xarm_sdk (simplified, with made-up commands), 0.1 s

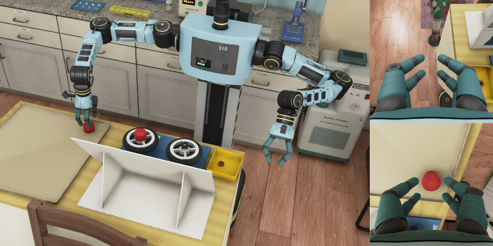R 420 -445 64, 0 0 -100, -99 -17 0, 46, tips 19 -31 131, 19 31 131, -19 31 131, -19 -31 131. L 469 332 142, 65 -1 -76, -1 -100 0, 24, tips 19 20 130, 19 -21 131, -19 -20 131, -19 20 131. Base. Camera 1494 293 1112, -73 -21 -64, -31 95 4
right.set_servo_cartesian([419.8, -444.7, 64.5, 179.9, -0.1, -80.1])
right.set_gripper_position(352)
right.move_thumb(18.5, -31.3, 130.9)
right.move_index(18.6, 31.2, 131.0)
right.move_middle(-18.6, 31.1, 131.3)
right.move_ring(-18.6, -31.1, 131.0)
left.set_servo_cartesian([468.9, 331.5, 141.8, 179.8, -40.3, -0.2])
left.set_gripper_position(182)
left.move_thumb(18.6, 19.6, 130.4)
left.move_index(18.6, -20.5, 130.8)
left.move_middle(-18.6, -20.2, 130.7)
left.move_ring(-18.6, 20.4, 130.6)
base.move(0.0, 0.0, 0.0)

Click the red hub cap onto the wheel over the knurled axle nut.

right.set_servo_cartesian([420.0, -443.6, 42.6, 179.9, 0.1, -80.4])
right.set_gripper_position(356)
right.move_thumb(18.5, -30.9, 130.9)
right.move_index(18.6, 31.5, 131.0)
right.move_middle(-18.6, 31.8, 131.4)
right.move_ring(-18.6, -31.7, 131.0)
left.set_servo_cartesian([468.9, 331.4, 141.8, 179.7, -40.3, -0.1])
left.set_gripper_position(184)
left.move_index(18.6, -21.2, 131.1)
left.move_middle(-18.6, -20.4, 130.6)
left.move_ring(-18.6, 21.0, 130.5)
base.move(-0.1, -0.2, 0.0)
